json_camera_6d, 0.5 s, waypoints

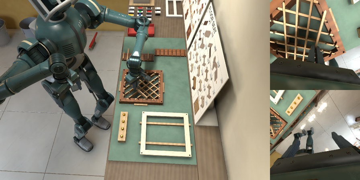R -288 27 1089, 2 62 79, -55 67 -51, 110. L 2 -20 1462, 2 61 79, -75 53 -39, 5. Base. Camera 2057, -2 -62 -79
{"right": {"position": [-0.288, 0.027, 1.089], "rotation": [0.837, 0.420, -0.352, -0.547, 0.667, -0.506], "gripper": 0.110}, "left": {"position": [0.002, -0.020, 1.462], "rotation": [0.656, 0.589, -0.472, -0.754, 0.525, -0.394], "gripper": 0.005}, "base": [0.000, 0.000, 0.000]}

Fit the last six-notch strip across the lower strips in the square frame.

{"right": {"position": [-0.289, 0.027, 1.090], "rotation": [0.836, 0.421, -0.352, -0.548, 0.667, -0.505], "gripper": 0.110}, "left": {"position": [0.003, -0.018, 1.468], "rotation": [0.655, 0.590, -0.472, -0.755, 0.525, -0.393], "gripper": 0.000}, "base": [0.000, 0.000, 0.000]}
